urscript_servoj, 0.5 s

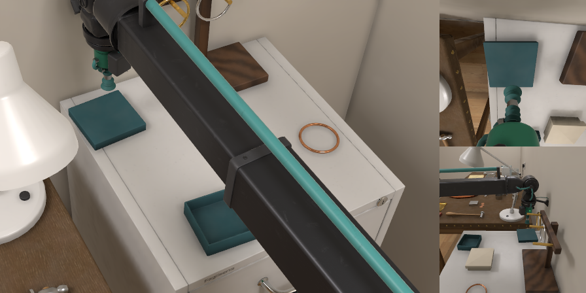R joints 42 92 268 268 0 -92 -15, 800 -683 88, -1 0 -100, -46 -89 0, 40. Torso joints 549. Camera 458 159 921, 11 -67 -73, -96 -25 8
servoj([0.7374, 1.6030, 0.268, 0.268, -0.0052, -1.6074, -0.2600])
rq_move(0)
set_torso([0.549])

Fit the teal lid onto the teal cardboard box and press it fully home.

servoj([0.7367, 1.5918, 0.269, 0.269, -0.0049, -1.5941, -0.2604])
